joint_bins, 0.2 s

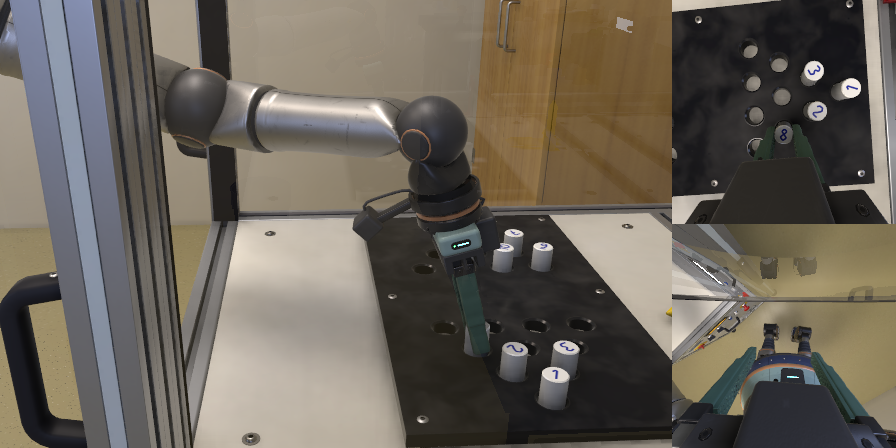R joints 131 6 -84 91 -48 97 -89, 282 39 392, 0 0 -100, 0 -100 0, 80. L joints 41 52 -25 63 46 -83 38, 509 555 35, 18 18 -97, 71 -70 0, 24. Torso joints 347. Camera 834 -23 438, -62 68 -39, 74 67 0

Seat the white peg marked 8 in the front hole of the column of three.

128 128 128 128 128 128 128 255 128 128 128 128 128 128 128 133 128
